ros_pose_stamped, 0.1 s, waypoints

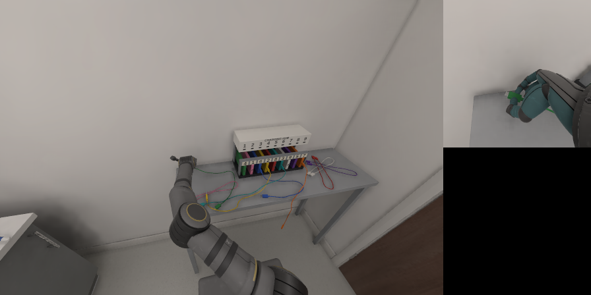R 692 202 897, 32 38 -87, 76 -65 0, 4, tips 15 27 90, 16 49 91, 6 37 53. Base. Camera 26 142 1503, 79 -17 -59, -21 -98 0
pose: {position: {x: 0.6920, y: 0.2021, z: 0.8965}, orientation: {x: -0.878, y: -0.402, z: -0.235, w: 0.110}}
gripper: {position: 0.0036}
thumb: {thumb_x: 0.0153, thumb_y: 0.0269, thumb_z: 0.0899}
index: {index_x: 0.0157, index_y: 0.0488, index_z: 0.0913}
middle: {middle_x: 0.0056, middle_y: 0.0375, middle_z: 0.0529}
base: {forward: 0.0000, left: 0.0000, turn_left: 0.000}

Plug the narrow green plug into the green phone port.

pose: {position: {x: 0.6798, y: 0.1862, z: 0.9237}, orientation: {x: -0.879, y: -0.401, z: -0.234, w: 0.106}}
gripper: {position: 0.0000}
thumb: {thumb_x: 0.0153, thumb_y: 0.0339, thumb_z: 0.0878}
index: {index_x: 0.0166, index_y: 0.0418, index_z: 0.0883}
middle: {middle_x: 0.0056, middle_y: 0.0380, middle_z: 0.0524}
base: {forward: 0.0000, left: -0.0001, turn_left: 0.000}
